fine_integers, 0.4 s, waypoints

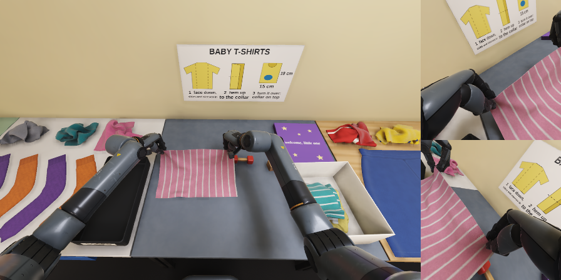R 637 -77 109, 12 8 -99, 89 43 14, 0, tips 14 41 123, 24 48 124, 6 52 126, -13 48 121. L 631 216 104, 7 -29 -96, -97 21 -13, 0, tips 14 -41 123, 24 -49 124, 6 -49 125, -13 -48 121. Base. Head 0 49. Camera 129 0 748, 66 0 -75, 0 -100 0
63724,-7732,10854,16313,26134,2026,0,1362,4077,12316,2359,4846,12429,560,5213,12638,-1261,4767,12131,63078,21592,10426,18569,-23434,4109,0,1422,-4091,12344,2365,-4917,12441,560,-4880,12462,-1262,-4767,12121,0,0,0,16,8495

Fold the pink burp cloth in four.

61938,-7703,10588,16320,25909,2433,49,2135,7417,10600,2183,2826,11408,560,3873,11912,-1297,4759,12132,61250,21612,10304,18618,-23598,4378,0,2129,-7380,10655,2184,-2938,11419,560,-3810,11888,-1313,-4793,12087,-10,1,-3,4,8499
